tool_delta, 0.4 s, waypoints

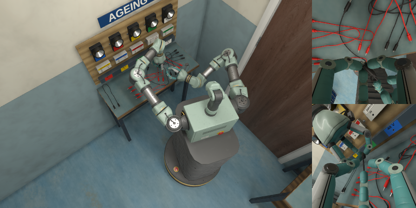R 49 1339 965, -87 -1 50, 12 97 22, 21, tips 0 -19 147, 16 9 146, -16 9 146. L -19 1346 999, 0 100 0, 60 0 80, 9, tips 0 16 133, 9 -7 131, -8 -7 131. Base. Camera 2298, -3 89 45, 100 3 0

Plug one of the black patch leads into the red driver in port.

R504502499500500501501t500500500i501500500m499500500 L499505501500500500491t500496497i498503498m502503498 B490521511
